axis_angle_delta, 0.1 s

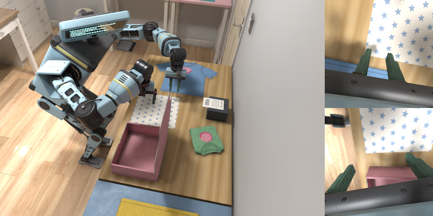R 489 -219 931, -7 2 -100, 97 22 -6, 110. L 626 -13 867, 2 -25 -97, -100 -5 0, 33. Base. Camera 755 -1097 1813, -12 69 -71, 98 21 4

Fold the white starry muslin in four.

right position: 0.7 0.9 0.6; rotation: -0.74 -0.35 -0.57 6.5
left position: 0.0 0.0 0.1; rotation: -0.47 -0.88 -0.07 0.1
base: 0.0 0.0 0.0
